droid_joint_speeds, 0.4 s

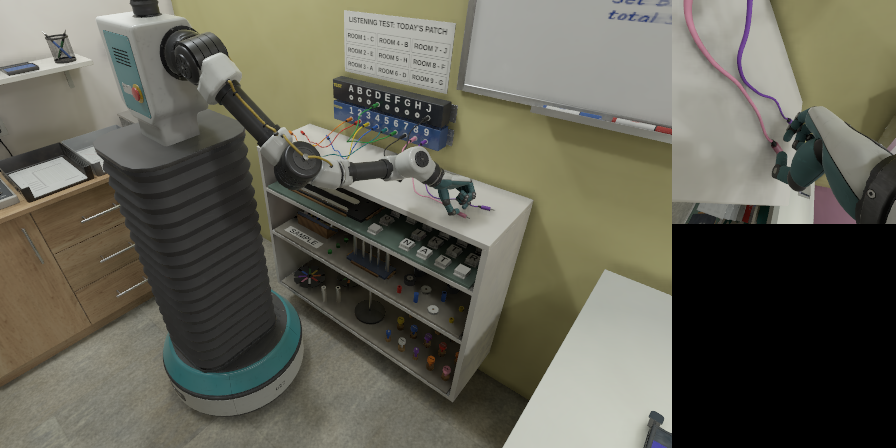R joints 7 46 64 10 -35 0, 431 -702 874, -4 -58 -81, 99 -14 6, 8, tips 18 30 106, 18 63 108, 6 43 74, -10 40 66, -21 39 59. Torso joints 413. Base. Camera -526 -1111 1549, 59 56 -58, 67 -74 -3

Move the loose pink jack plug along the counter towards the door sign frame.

[0.12, -0.10, -0.22, -0.08, 0.11, -0.05, 0.92, 0.000, 0.000, 0.000, 0.000, 0.000, 0.000, 0.000, 0.000, 0.000, 0.000, 0.000, 0.000, 0.000, 0.000, 0.000, 0.000, 0.000, 0.000, 0.000]
